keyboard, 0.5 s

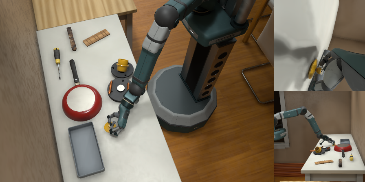R -117 1273 534, -81 57 -15, 18 0 -98, 19, tips 16 23 106, 17 70 107, 7 44 74. Base. Camera 1293, 1 87 50, 100 -2 0

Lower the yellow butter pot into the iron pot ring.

> x7 thumb 1 6 0 index 0 -6 1
